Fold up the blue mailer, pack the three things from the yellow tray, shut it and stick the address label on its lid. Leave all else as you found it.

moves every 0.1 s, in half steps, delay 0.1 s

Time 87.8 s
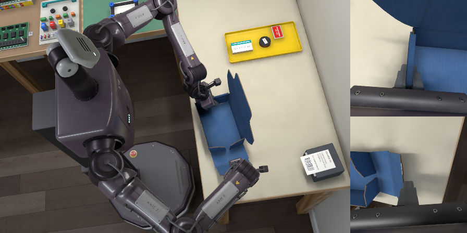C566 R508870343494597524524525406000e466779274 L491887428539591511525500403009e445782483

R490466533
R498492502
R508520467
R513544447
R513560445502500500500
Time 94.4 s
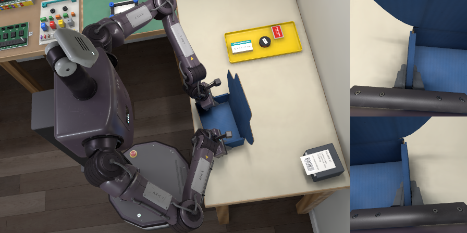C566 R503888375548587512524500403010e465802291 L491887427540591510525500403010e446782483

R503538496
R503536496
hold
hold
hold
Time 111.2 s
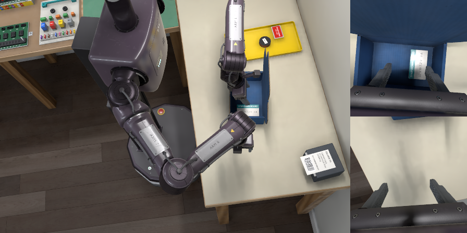C566 R510863364500600500600500494090e460769316 L525865431534594498495499400072e512771503

L496496617
L505498614
L516500612
L526502612e438480601
L536506610e437480587
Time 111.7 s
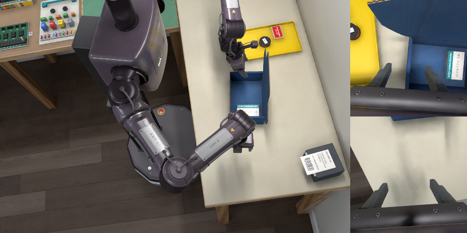C566 R510863364500600500600500494090e460769316 L527865462534594498495500400072e499767534

L548508601
L559512595
L568512589
L578514580
L585514571
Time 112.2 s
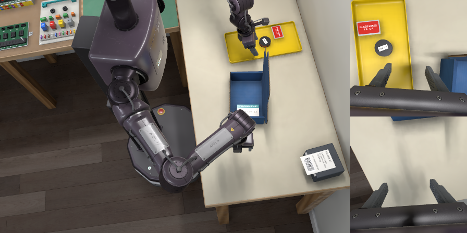C566 R510863364500600499600500494090e460769316 L543868489534594498495500400072e486765548

L591514562500500500500
L596514557e534502469
L597516551
L592514542
L555508525
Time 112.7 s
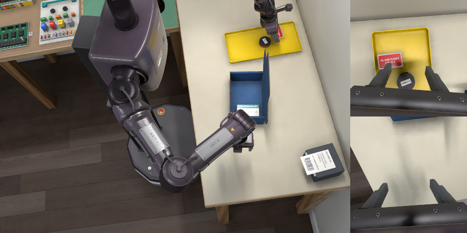C566 R510863364500600499600500494090e460769316 L569873506534594498495499400072e493767541

L517500507
hold
L494496499
hold
hold
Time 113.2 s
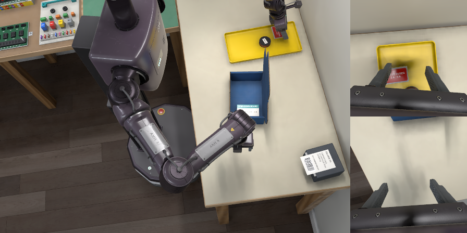C566 R510862364500600499600500494090e460769316 L574873508534594498495500400072e494767540

L498500498
hold
L496498497
hold
hold
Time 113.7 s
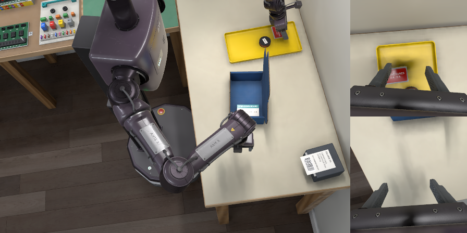C566 R510863364500600499600500494090e460769316 L574874507534594498495500400072e494767539

hold
L492506511500538500500
L486512522500578500500
L483512530500590500500
L481510529498592500500
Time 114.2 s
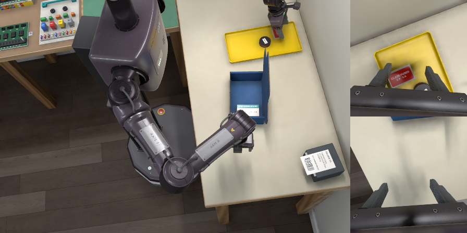C566 R510863364500600499600500494090e460769316 L572876511529594483451500413072e492767542

L481510529498592500500e510510488
L479512529500590498500e520516479
L480516525500586498500e526524466
L480522523500576500500e534530453
L486540512500546500500
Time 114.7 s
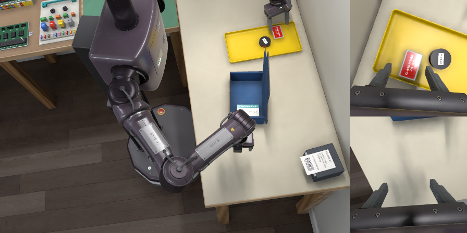C566 R510863364500600499600500494090e460769316 L567881519508594466403500476072e497771536

L493554503500516500497
L494538499
hold
L498496500
L496496499500500498497
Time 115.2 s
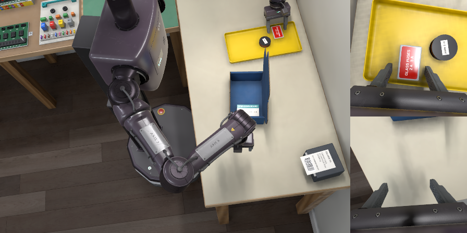C566 R510863364500600499600500494090e460769316 L567889520505594466401499483069e499777531

L498498500
L498498500500500500497
hold
L496498499500498500497
hold
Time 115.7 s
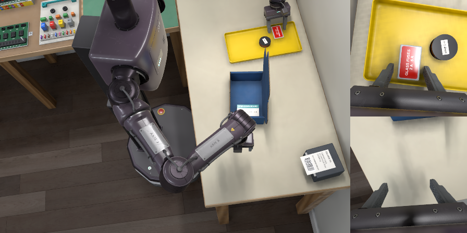C566 R510863364500600499600500494090e460769316 L567889520506594466401500483060e499777532

L496496499500500500497
hold
L498498500502500500497
hold
L496496497500500498497
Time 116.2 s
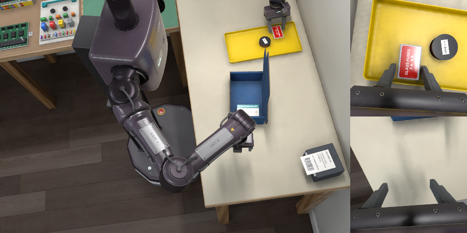C566 R510863364500600499600500494090e460769316 L567889520505594466402499483054e499777531

L496496497
L496496499500500500497
hold
L498498498500500500497
hold
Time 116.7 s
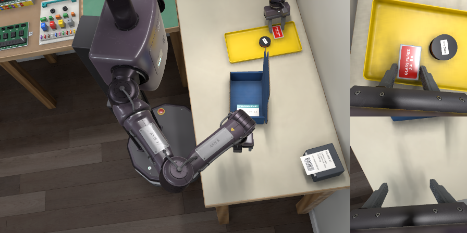C566 R510863364500600499600500494090e460769316 L567889520506594466402500483046e499777532

L496498499500500500497
hold
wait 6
L487458492500496500500
L475426480500488500500
L449434455500472500500e445460572
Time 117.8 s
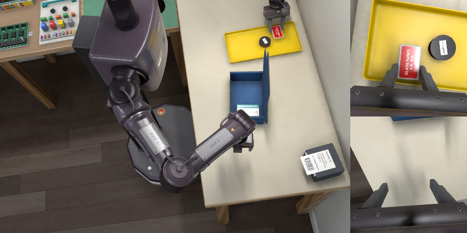C566 R511863364500600499600500494090e460769316 L566883519507594466402500480046e495770538

L424460432500460500500
L416468423500454500500
L417468417500454500500
L419470415500454500500
L421472414498452500500
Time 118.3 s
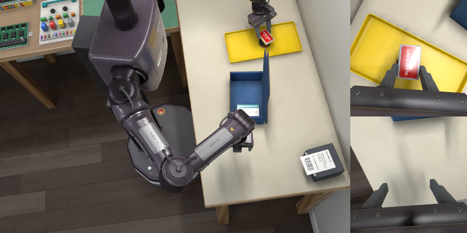C566 R510862364500600499600500494090e460769316 L545873500519594472417500444046e477767554

L426472408498452500500
L433470404500452500500
L444472397500452502500e560504459
L459476392500452502500
L479482387500452500500
